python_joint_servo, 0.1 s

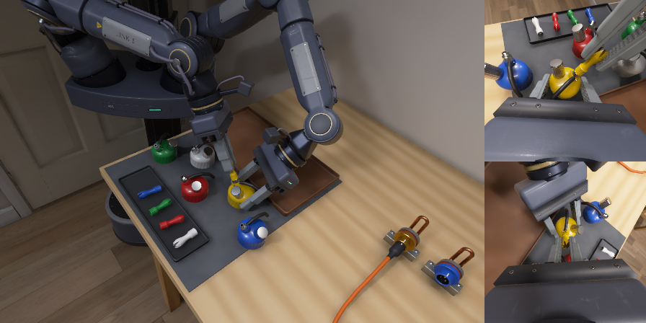R joints -34 72 34 52 -56 54 169, 525 304 82, 33 37 -87, 94 -19 27, 14. L joints 30 43 0 72 29 68 -117, 553 336 20, 22 -67 -70, -95 -31 0, 59. Torso joints 461. Camera 986 300 545, -71 5 -70, -1 100 8
right.servo_j([-0.602, 1.263, 0.600, 0.907, -0.983, 0.949, 2.944])
right.gripper.move(0.014)
left.servo_j([0.529, 0.744, -0.004, 1.264, 0.509, 1.190, -2.041])
left.gripper.move(0.059)
torso.move(0.461)

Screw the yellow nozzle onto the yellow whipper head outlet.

right.servo_j([-0.602, 1.264, 0.600, 0.905, -0.982, 0.951, 2.943])
right.gripper.move(0.029)
left.servo_j([0.529, 0.743, -0.005, 1.267, 0.510, 1.186, -2.040])
left.gripper.move(0.049)
